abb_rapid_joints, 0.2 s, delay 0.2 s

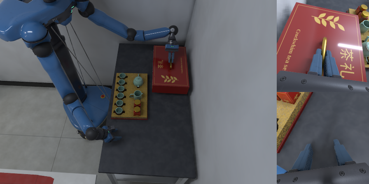R joints 27 27 75 40 -96 103, 621 -331 39, 35 54 -77, 83 -55 0, 53. L joints 24 50 57 46 -102 103, 711 319 175, 29 -64 -71, -91 -41 0, 11. Torso joints 617. Base. Camera 1003 -731 1313, -27 50 -82, 88 47 -1
T_ROB_R: MoveAbsJ [27.1,27.5,75.5,40.0,-95.9,103.3], vmax, fine, tool0;
T_ROB_R: g_MoveTo 53.5;
T_ROB_L: MoveAbsJ [23.6,50.2,56.8,46.1,-101.5,102.6], vmax, fine, tool0;
T_ROB_L: g_MoveTo 11.5;
Set_torso [616.5];
Set_base [0.0,0.0,0.0];

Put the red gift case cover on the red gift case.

T_ROB_R: MoveAbsJ [27.1,27.4,75.6,40.1,-95.9,103.3], vmax, fine, tool0;
T_ROB_L: MoveAbsJ [23.6,49.8,58.6,46.4,-102.4,103.5], vmax, fine, tool0;
T_ROB_L: g_MoveTo 0.2;
Set_base [-0.1,0.0,0.0];
